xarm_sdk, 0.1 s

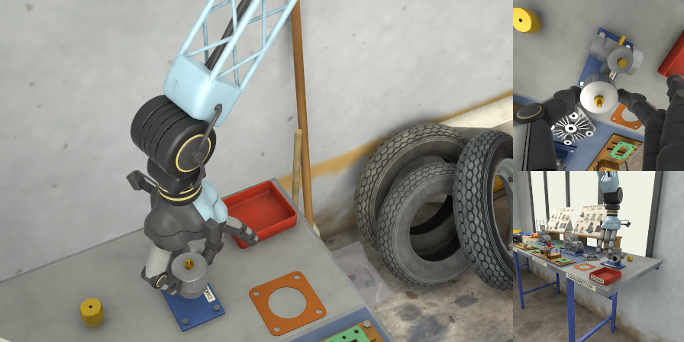R 771 -151 95, -1 0 -100, -80 -60 1, 48, tips 0 -36 175, 30 106 171, 0 35 178, -30 106 171. Camera 803 567 1045, -13 -68 -72, -98 19 -1
arm.set_servo_cartesian([770.7, -151.3, 95.4, 179.6, 0.2, -53.0])
arm.set_gripper_position(266)
arm.move_thumb(0.0, -35.6, 175.3)
arm.move_index(30.3, 105.9, 171.2)
arm.move_middle(0.0, 35.4, 177.6)
arm.move_ring(-30.3, 105.9, 171.2)

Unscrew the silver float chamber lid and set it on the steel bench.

arm.set_servo_cartesian([770.9, -151.6, 95.2, 180.3, 0.1, -30.0])
arm.set_gripper_position(188)
arm.move_thumb(0.0, -31.6, 174.3)
arm.move_index(30.3, 106.9, 171.2)
arm.move_middle(0.0, 27.4, 176.6)
arm.move_ring(-30.3, 106.9, 171.2)
